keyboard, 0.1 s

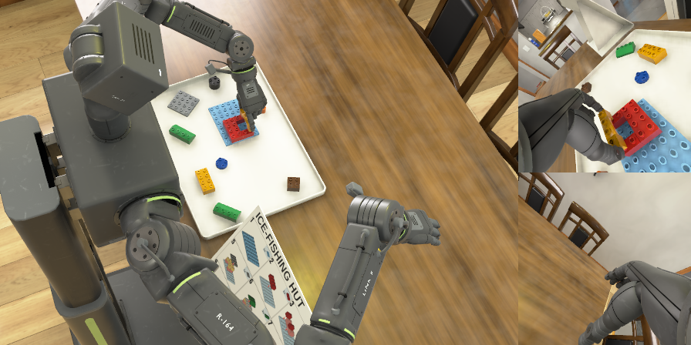R 300 1181 523, 0 100 0, 93 0 36, 81, tips 13 -10 103, 18 89 104, 3 90 105, -11 90 102, -24 88 86. L 21 1559 1025, 0 100 0, -40 0 91, 39, tips 13 -5 105, 13 -76 106, 5 -37 53, -8 -35 48, -18 -34 44. Base. Camera 2377, 3 88 48, 100 -3 0

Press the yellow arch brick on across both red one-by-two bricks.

L> f1 x15
